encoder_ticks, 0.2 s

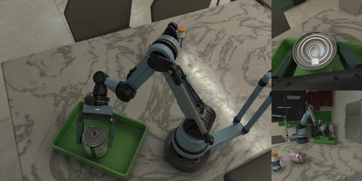R joints -35 36 155 57 112 76, 128 293 76, -75 43 -51, 49 87 0, 94. Camera -249 351 829, 54 -29 -79, -42 -91 4
1650,2458,3815,2695,3318,2917,94

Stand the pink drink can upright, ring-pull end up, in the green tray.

1664,2314,3662,2641,3324,2847,94
